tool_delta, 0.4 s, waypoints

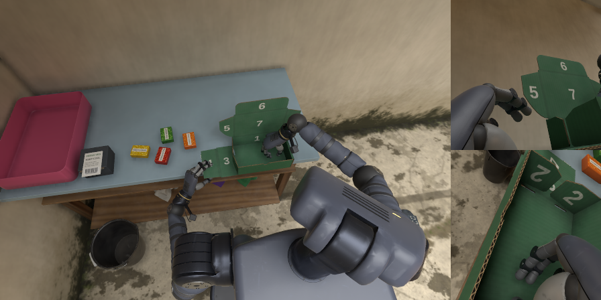R 197 952 559, 23 97 -2, -97 23 6, 21, tips 15 28 125, 23 62 125, 6 66 125, -10 40 66, -21 39 60. L -89 949 475, 74 19 64, 8 93 -36, 62, tips 15 -9 125, 24 -86 125, 6 -86 125, -10 -40 66, -21 -39 60. Base. Camera 972, -2 85 52, 100 2 0

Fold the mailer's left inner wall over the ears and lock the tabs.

R500503520503502500525t500500500i504534501m500516505r500500499l500500500 L495501503500500500500t500500500i499500500m500500500r500500499l500500500 B500500500
